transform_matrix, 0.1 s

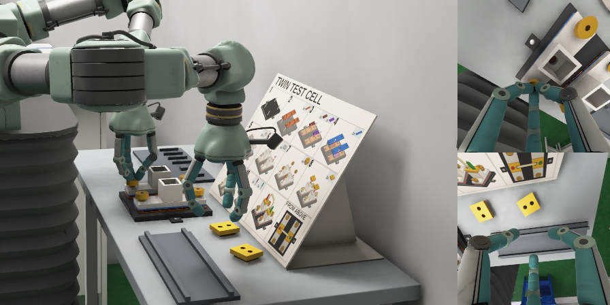R 410 -379 100, 0 0 -100, -61 -79 -1, 55, tips 0 -35 146, 31 17 147, -31 18 147. L 331 -36 62, 0 0 -100, 92 -38 0, 4, tips 0 12 147, 8 -5 145, -8 -4 146. Base. Camera 10 -1537 535, 32 91 -27, 95 -32 4
right matrix: 0.790 -0.614 0.004 0.410 -0.614 -0.790 0.005 -0.379 0.000 -0.006 -1.000 0.100; gripper: 0.055; thumb: 0.000 -0.035 0.146; index: 0.031 0.017 0.147; middle: -0.031 0.018 0.147
left matrix: 0.381 0.924 0.001 0.331 0.924 -0.381 -0.004 -0.036 -0.003 0.003 -1.000 0.062; gripper: 0.004; thumb: 0.000 0.012 0.147; index: 0.008 -0.005 0.145; middle: -0.008 -0.004 0.146
base: 0.000 0.000 0.000

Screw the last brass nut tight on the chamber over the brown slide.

right matrix: 0.790 -0.614 0.002 0.411 -0.614 -0.790 0.005 -0.379 -0.001 -0.005 -1.000 0.100; thumb: 0.000 -0.035 0.147; index: 0.030 0.017 0.147
left matrix: 0.830 0.557 0.002 0.331 0.557 -0.830 -0.002 -0.035 0.001 0.003 -1.000 0.052; gripper: 0.006; thumb: 0.000 0.011 0.147; index: 0.010 -0.005 0.147; middle: -0.010 -0.006 0.147
